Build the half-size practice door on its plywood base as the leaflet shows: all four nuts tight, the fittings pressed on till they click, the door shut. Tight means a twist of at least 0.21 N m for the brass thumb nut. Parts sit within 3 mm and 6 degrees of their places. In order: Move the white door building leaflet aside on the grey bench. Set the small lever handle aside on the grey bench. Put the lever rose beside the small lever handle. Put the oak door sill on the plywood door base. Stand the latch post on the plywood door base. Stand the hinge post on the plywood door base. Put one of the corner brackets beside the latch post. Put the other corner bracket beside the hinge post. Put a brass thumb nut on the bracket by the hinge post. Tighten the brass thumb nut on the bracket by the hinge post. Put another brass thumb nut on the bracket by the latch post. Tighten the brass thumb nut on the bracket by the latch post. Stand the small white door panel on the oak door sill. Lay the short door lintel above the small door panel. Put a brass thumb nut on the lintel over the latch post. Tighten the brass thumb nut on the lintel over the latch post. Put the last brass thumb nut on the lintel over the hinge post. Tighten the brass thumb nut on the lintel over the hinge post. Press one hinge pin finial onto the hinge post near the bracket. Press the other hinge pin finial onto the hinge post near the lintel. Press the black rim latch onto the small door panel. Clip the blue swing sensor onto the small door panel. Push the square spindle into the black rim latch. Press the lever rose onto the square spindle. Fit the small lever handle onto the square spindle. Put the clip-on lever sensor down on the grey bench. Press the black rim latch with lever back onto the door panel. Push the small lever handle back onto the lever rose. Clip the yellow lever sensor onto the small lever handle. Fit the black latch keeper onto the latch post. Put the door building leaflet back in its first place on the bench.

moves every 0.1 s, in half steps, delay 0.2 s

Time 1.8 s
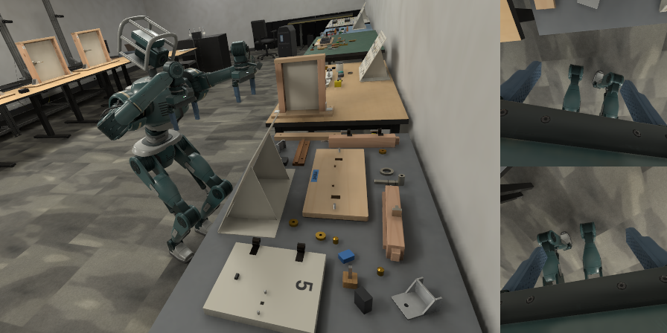C529 R421598539501600500443500418110e366577500 L482596596501600500443501418110e485574663

hold
R500496500 L500496500
R500484500e500484500 L500484500e500484500
R500468500e500466500 L500466500e500466500
R500454500e500456500 L500454500e500454500
R500446500e503452501 L500446500e499452498
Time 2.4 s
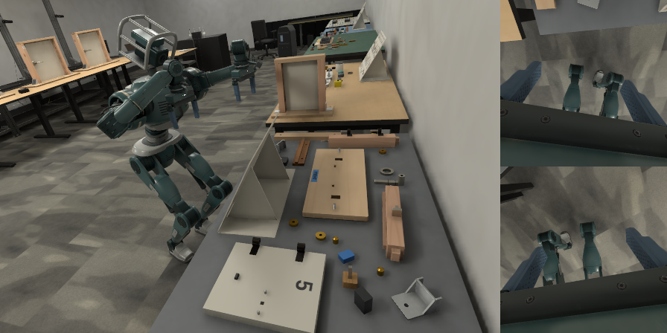C529 R421595539501600500443500418110e366576500 L482593596500600501443501418110e485572663

R500448500e503452501 L500448500e499452498
R500454500e500454500 L500454500e500454500
R500456500e500456500 L500456500e500456500
R500458500e500458500 L500458500e500458500
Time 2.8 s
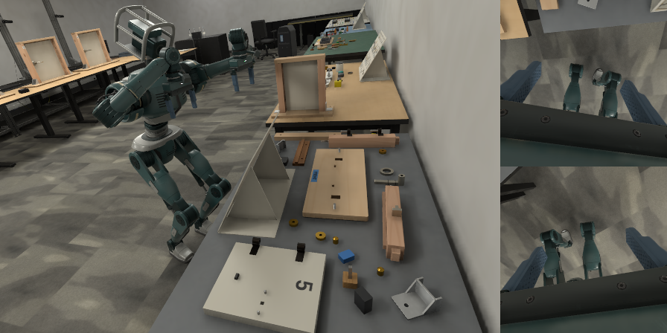C529 R421584539501600500443500418110e366565500 L482582596501600500443501418110e485562662

R500460500e500458500 L500460500e500458500
R500464500e497460499 L500464500e501460502
R500476500e496468497 L500474500e502468504
R500490500
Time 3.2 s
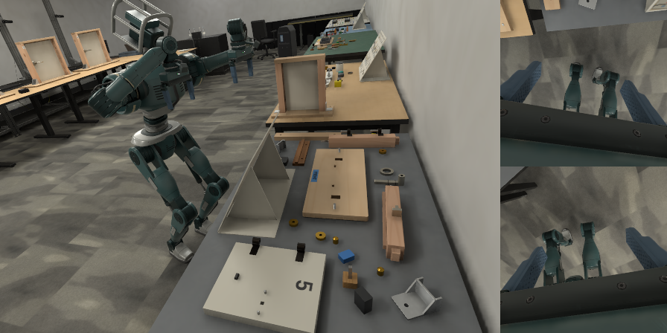C529 R421575539501600500443500418110e366556500 L482573596501600500443501418110e485552662

hold
hold
hold
hold
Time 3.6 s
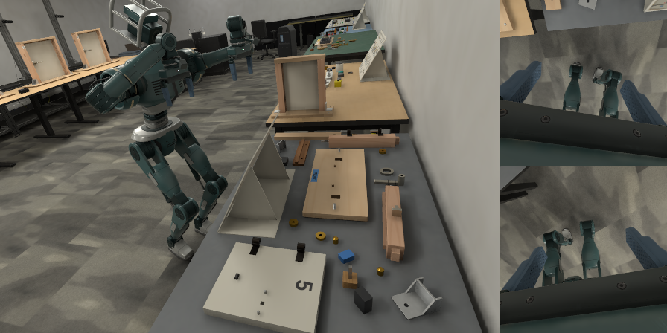C529 R421573539501600500443500418110e366552500 L482571596501600501443501418110e485549663

B501500499
B507496493
B517491483
B529484472
B539479463
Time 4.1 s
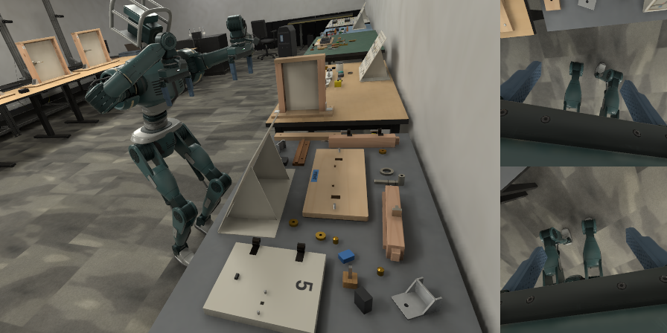C529 R420573538501600500442500418110e365552499 L482570594501600500443500418110e486549661

B546474455
B551470449
B555468446
B555468445
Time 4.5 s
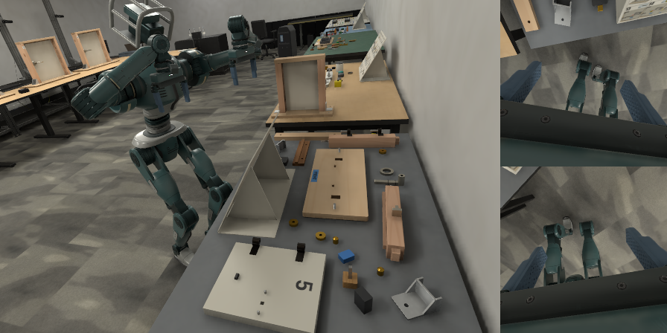C529 R418573517501600500434500425110e359552484 L486571566501600500434501425110e496548632

B553470447
B548472452
B542476459
B533481467
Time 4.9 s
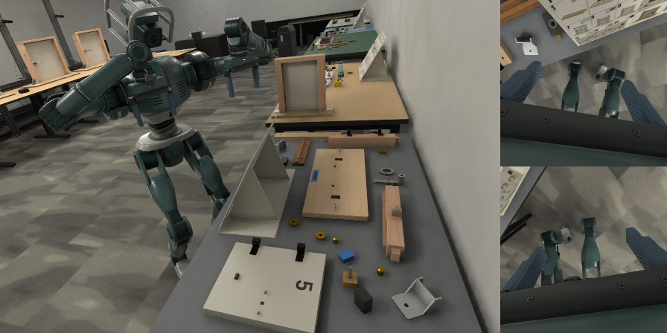C529 R410573484501600500423500437110e347552462 L485571522501600501423501436110e506548586

B523488477
B512494488
hold
hold
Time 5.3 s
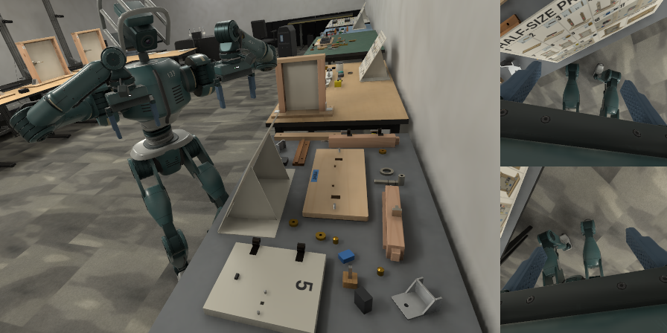C529 R402573464501600500416501445110e337552449 L481571494501600501417501445110e508548556

hold
hold
hold
hold
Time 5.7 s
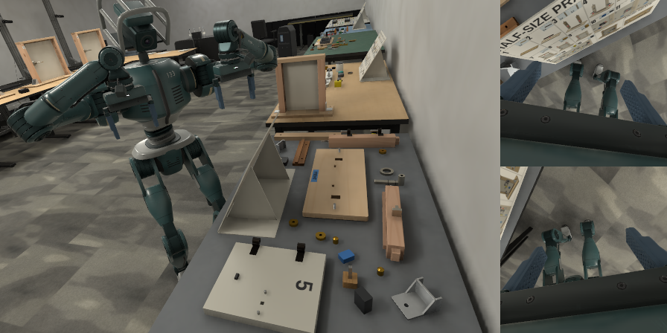C529 R402573464501600499416500446110e336552448 L480570494501600500417501445110e508548554

L501500498499502502482
L509506495498508506500e505498512
L522514489494518513467e511500525
L534522484491528521500e515502533
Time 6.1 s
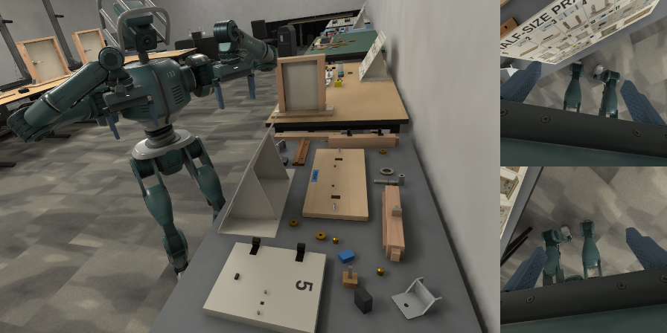C529 R402573464501600499416500446110e336552448 L480571493500600500416500445106e508549554

L543528479486536527467e514514527
L548530473481540529500e514532524
L551532472477542531474e510538513
L551530472476542529500
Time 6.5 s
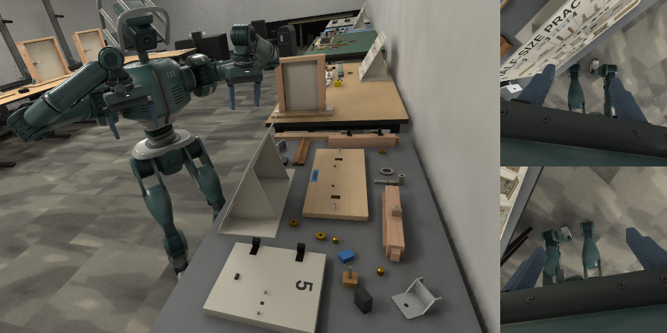C529 R402573464501600499416500446110e336552448 L487575490485599495408484463070e511550560

L552532475473540527500
L547528474471538526500
L545526477471534523500
L535520480476526517500
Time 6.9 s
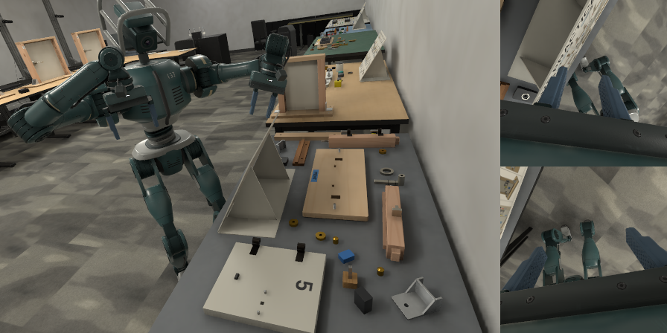C529 R402573464501600500416500446110e337552448 L498582484461591486408460497044e512558561

L524514486483518512500
L512506495
hold
hold
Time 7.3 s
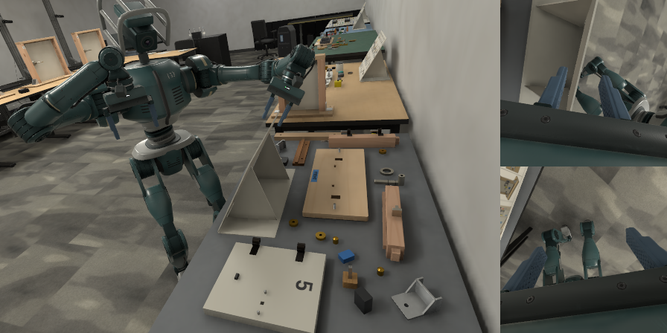C529 R402573464501600499416500446110e337552448 L506586480445581481417449523044e511563558

hold
L500500500500500500500
L497504495
L490510487
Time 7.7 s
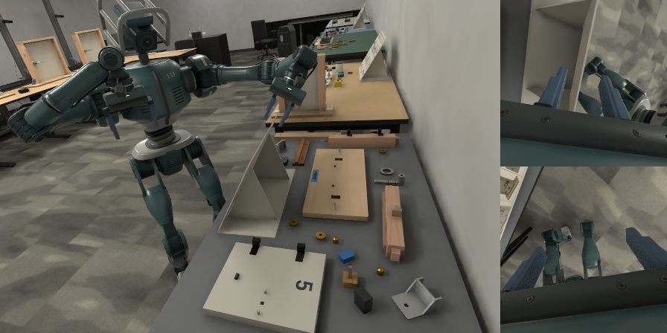C529 R402573464501600500416500446110e337552448 L506586480445581481417449524044e511563558

L482520475500498500500
L475528467500496500500
L471532466500496500500
L472532471
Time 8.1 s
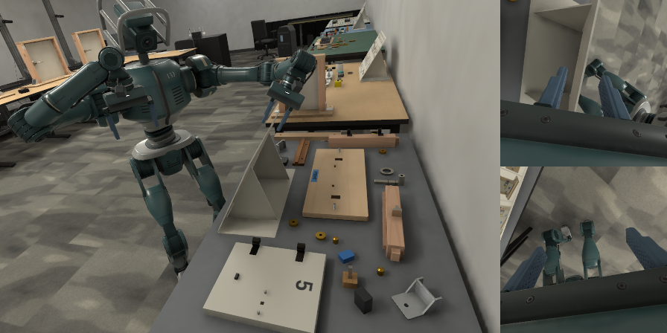C529 R402573464501600500416500446110e337552448 L504589476445581480417449523044e510564556

L474534481
L475534487e498510499
L478532489
L482526493
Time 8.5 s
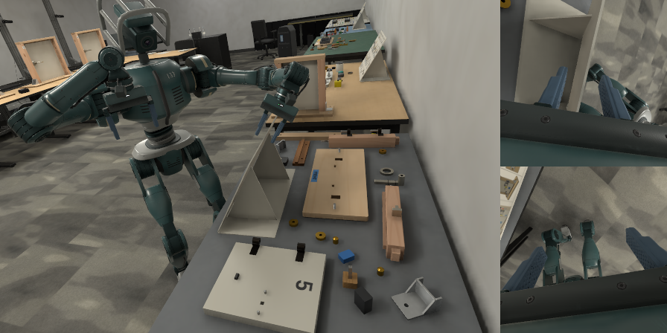C529 R402573464501600500416500446110e337552448 L498597471445581479417449522044e508568552

L488520495
hold
hold
L500498500499500502460
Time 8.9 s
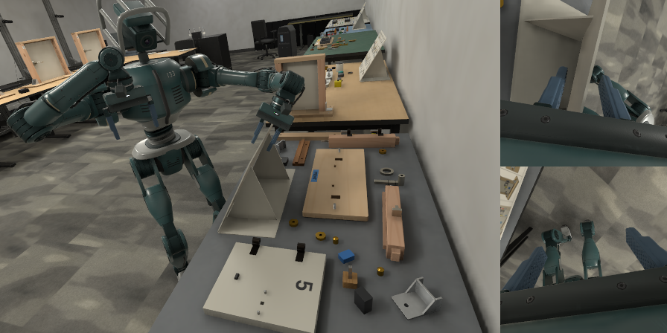C529 R402573464501600500416500446110e336552448 L494602469445581479417449522044e508570552

L500498500499500502460
L502500501500500500460
hold
L500500500
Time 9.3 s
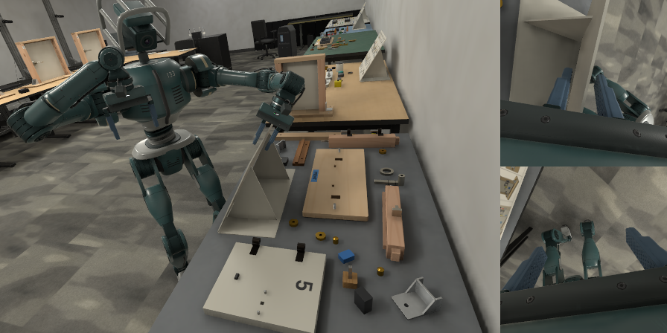C529 R402573464501600500416500446110e336552448 L494601469445581479417449522027e508570553

hold
hold
hold
hold
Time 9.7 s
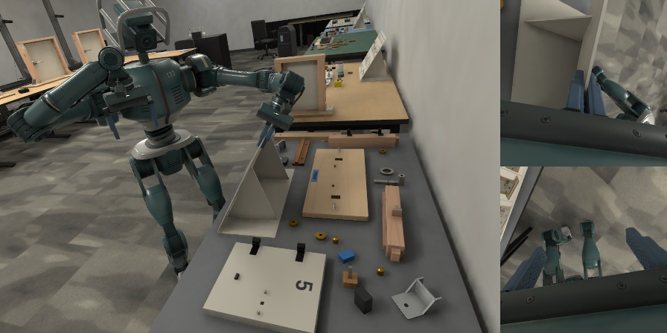C529 R402573464501600499416500446110e336552448 L494601469445581479417450523003e508570553

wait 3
L502502501
hold
hold
L500490503
L500474503
L500450500
L498434499
L498432499
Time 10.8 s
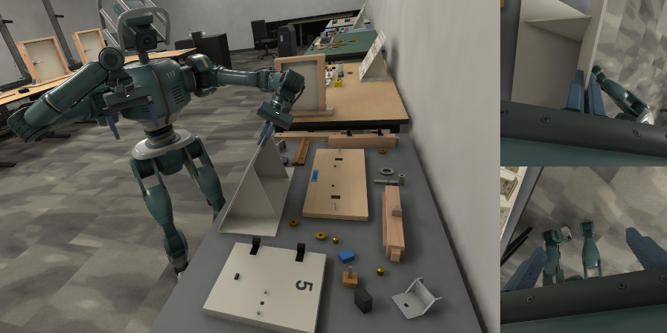C529 R402573464501600500416500446110e336552448 L495599470445581479417449522003e508569553

L500438500
L500452500
L500466500
L499484502
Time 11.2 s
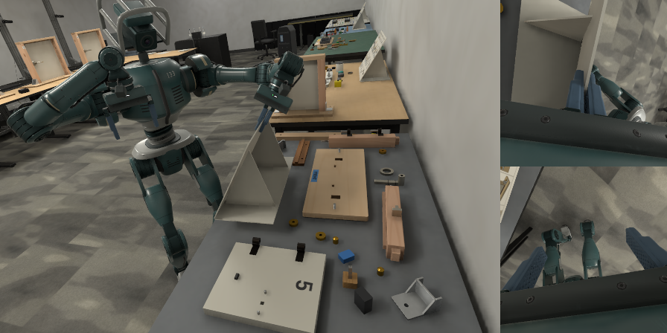C529 R402573464501600500416500446110e336552448 L495586469445581479417449522003e508563551

hold
L500498500
L500498500502500501500
hold
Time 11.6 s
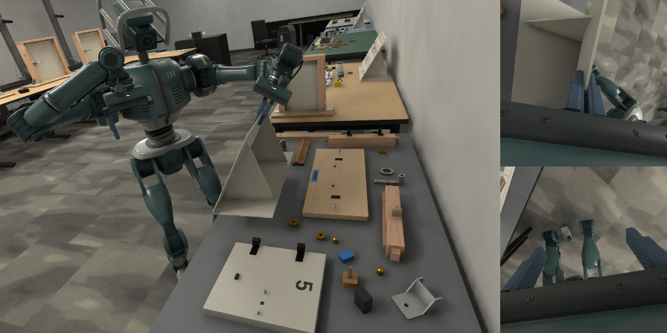C529 R402573464501600500416500446110e336552448 L495582469445581479417450522003e507561550

hold
B505498496
B515495488
B526490478
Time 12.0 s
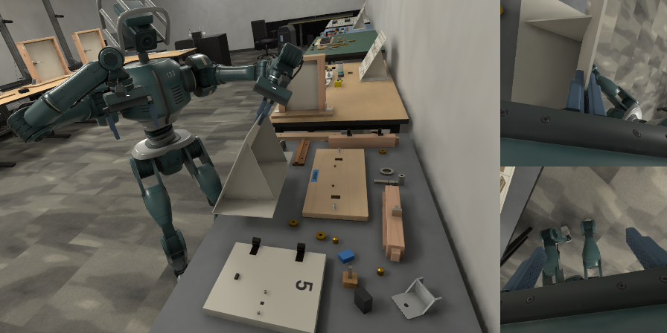C529 R402573464501600500416500446110e336552448 L495582469445581479417449522003e507561550

B536486470
B544482463
B551480458
B556477453
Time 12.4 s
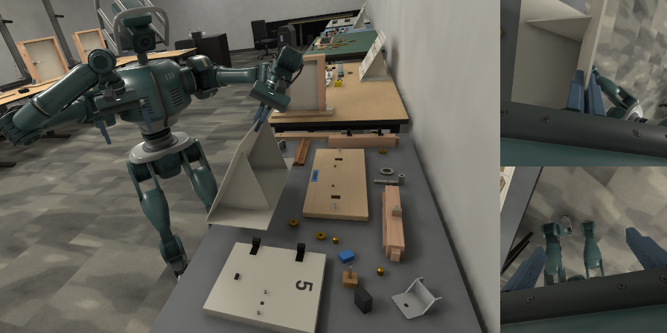C529 R398573453501600499413500451110e332552441 L491582453444581482418449527003e508561532

B560475450
B561475449
B561475449
B558476451
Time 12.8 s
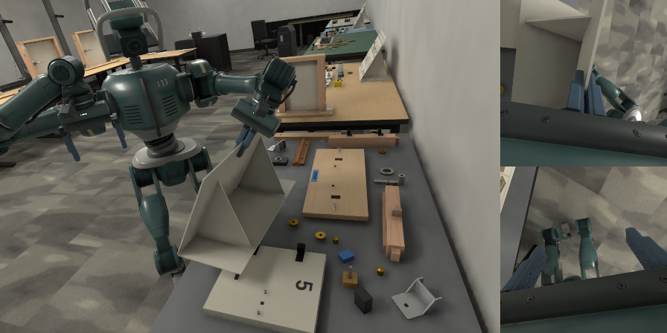C529 R387573427501600499407500463110e319552424 L478582414442581490423449538003e506561490

B554478455
B548481460
B540484466
B531488473
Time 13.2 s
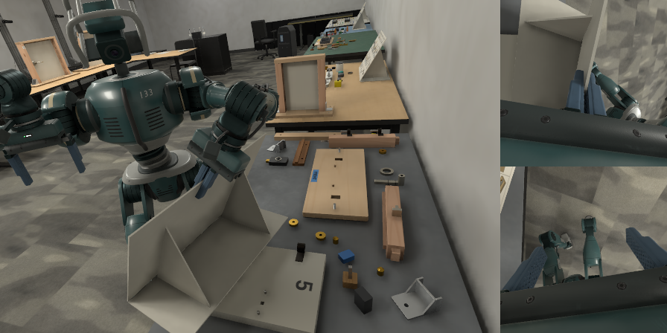C529 R370573401501600499403501477110e303552408 L459582374441581499429449549003e498561446

B521492482
B511496491
hold
hold
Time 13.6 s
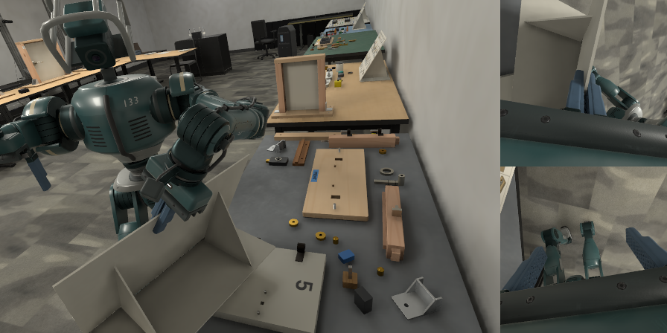C529 R359573387501600500401501485110e293552400 L446582354442581504433449555003e491561422

hold
hold
hold
hold
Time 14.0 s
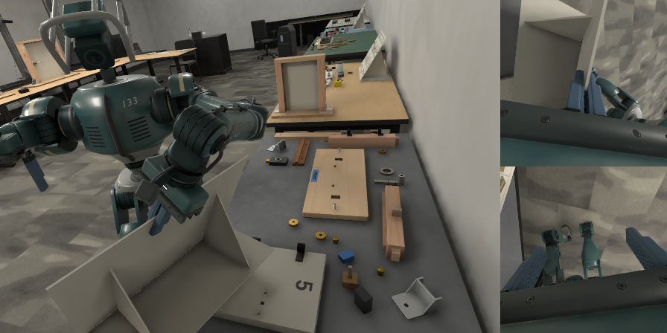C529 R359573387500600499401500486110e293552400 L445582353441581504434449555003e490561421

L499498502502498499500
L493492513504484493500
L487484526508468486500
L485480535511456480500
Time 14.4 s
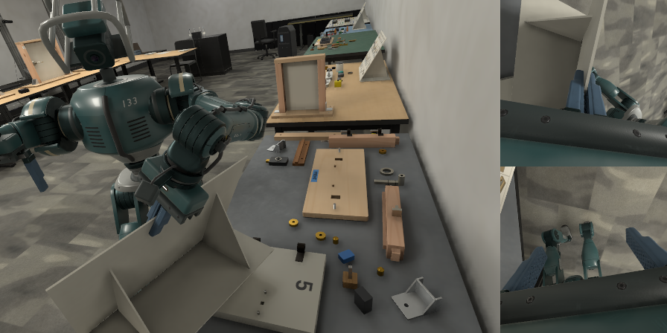C529 R359573387500600499401500486110e293552400 L445582353442581504433449555003e490561421

L483478535512448478500
L488482522509440480500
L498486508506438483500
L506490491504438486500
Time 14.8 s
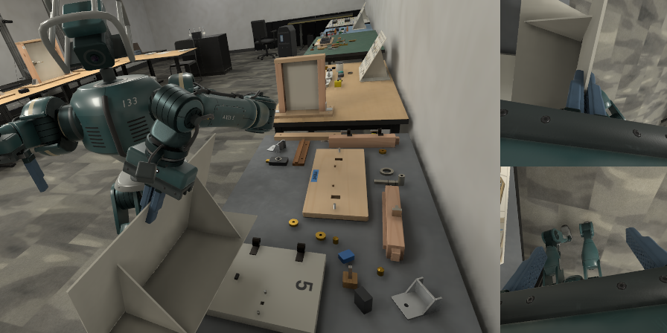C529 R359573387500600499401500486110e293552400 L442578359455589492413458527003e497558426

L513494481501438488500e502474507
L518496470498438491500
L524496463496436493500
L531500452493436496500
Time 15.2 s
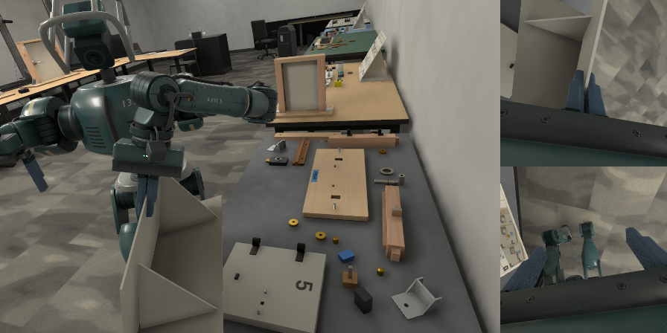C529 R359573387500600499401500486110e293552400 L443577358473593476407469482003e498553428

L535502445490438499500
L541506438487440501500
L544508433485440502500
L545512429484446504500
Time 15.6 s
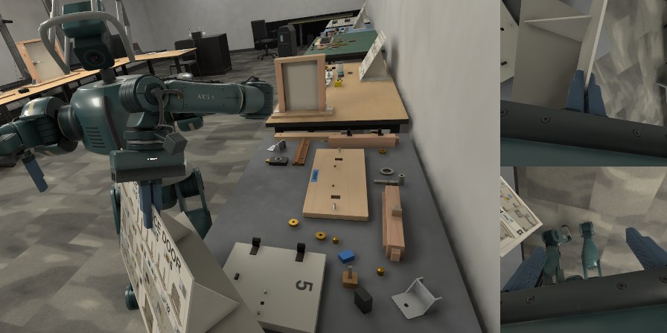C529 R359573387500600499401500486110e293552400 L449577348492592461424469443003e496551426

L548514426484454506500e476506479
L551520424484456506500e473504478
L548526426484458506500
L538538444486470505500
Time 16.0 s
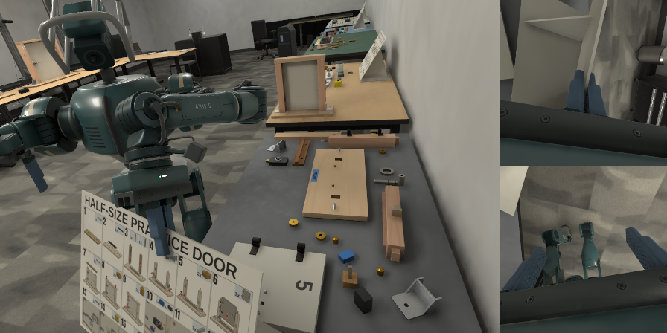C529 R359573387500600499401500486110e293552400 L459579332509586450453459421003e491552422

L524548465491482504500
L513548483
L503536495499498502500
L498520499
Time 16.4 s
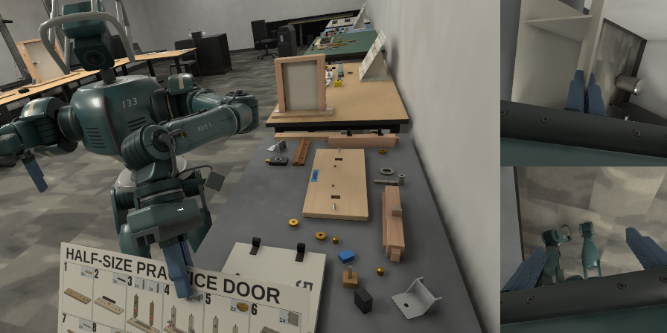C529 R359573387500600499401500486110e293552400 L468587320519581445474450417003e486555418

hold
hold
hold
L499498502498500501500
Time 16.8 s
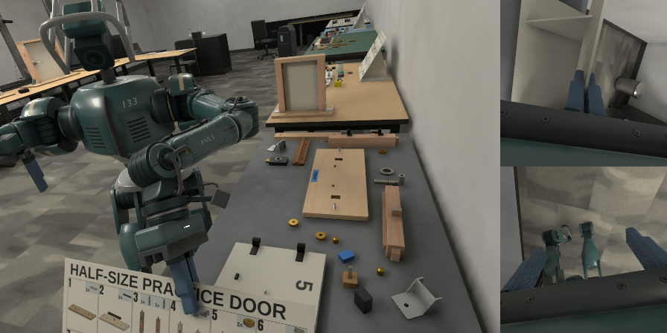C529 R359573387500600499401500486110e293552400 L468593319519581445475450417003e486558418

L499500502
L500510500
L500522500
L500532500498500501500
L499534502
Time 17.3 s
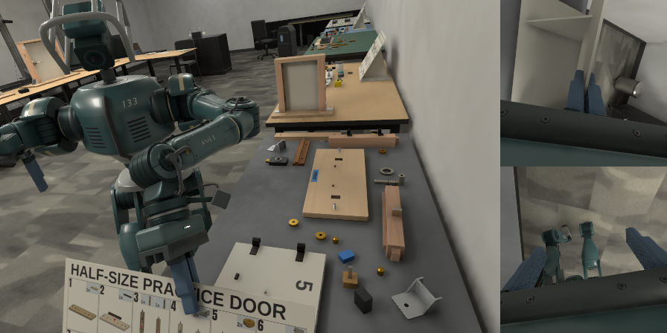C529 R359573387500600499401500486110e293552400 L468593319519581445475449417003e487559418

L499528502
L499518502e502502499
L498516501
L500516500
